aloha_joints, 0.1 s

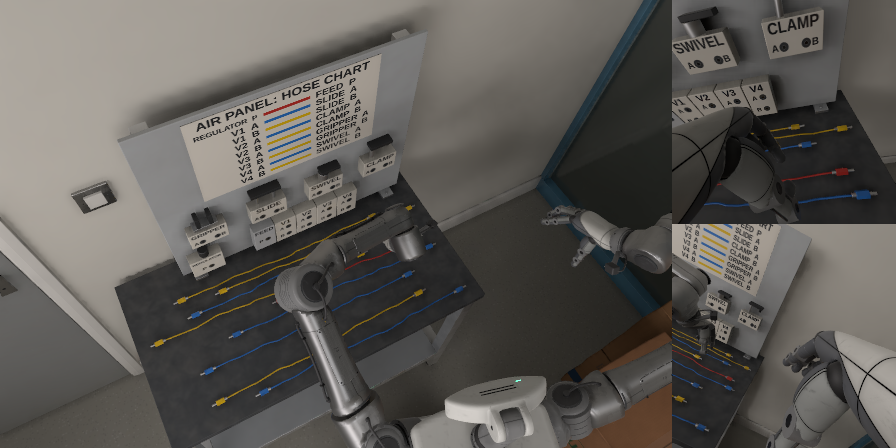R joints 63 96 -11 108 -71 81 -152, 455 -299 396, 16 24 -96, 94 27 23, 104, tips 9 -10 133, 25 112 135, 6 113 135, -11 113 131. L joints 117 47 -104 96 -94 61 -64, 649 27 145, 8 -37 -92, -83 -54 14, 13, tips 16 -30 122, 18 -72 123, 7 -47 81, -11 -43 71. Torso joints 528. Base. Camera -90 383 1598, 49 -11 -87, -17 -98 2
[2.048, 0.824, -1.815, 1.667, -1.639, 1.064, -1.109, 0.13, 0.016, -0.030, 0.122, 0.018, -0.072, 0.123, 0.007, -0.047, 0.081, -0.011, -0.043, 0.071, 1.102, 1.678, -0.189, 1.877, -1.240, 1.417, -2.654, 1.00, 0.009, -0.010, 0.133, 0.025, 0.112, 0.135, 0.006, 0.113, 0.135, -0.011, 0.113, 0.131, 0.528, 0.000, 0.000, 0.000]

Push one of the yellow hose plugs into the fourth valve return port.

[2.078, 0.795, -1.814, 1.662, -1.714, 1.131, -1.077, 0.13, 0.016, -0.030, 0.122, 0.018, -0.072, 0.123, 0.007, -0.047, 0.080, -0.011, -0.043, 0.071, 1.100, 1.678, -0.189, 1.878, -1.240, 1.415, -2.653, 1.00, 0.009, -0.010, 0.133, 0.025, 0.112, 0.135, 0.007, 0.113, 0.135, -0.011, 0.113, 0.131, 0.529, 0.000, 0.000, -0.001]
